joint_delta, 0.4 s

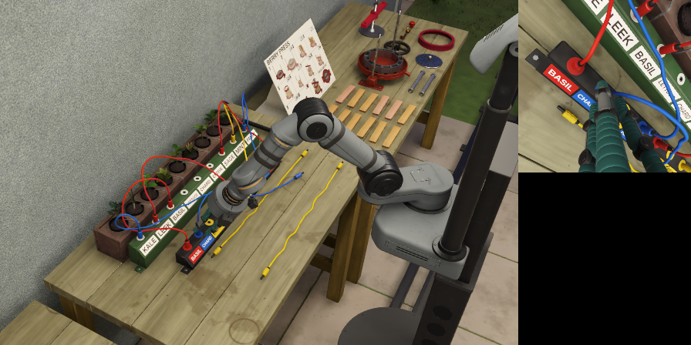R joints -41 3 39 108 -71 21 3, 611 335 81, 50 2 -87, 87 0 50, 28. Torso joints 754. Base. Camera -121 1398 1417, 35 -67 -66, -87 -49 3

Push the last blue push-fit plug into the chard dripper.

R546439382529742596178500 B500500500
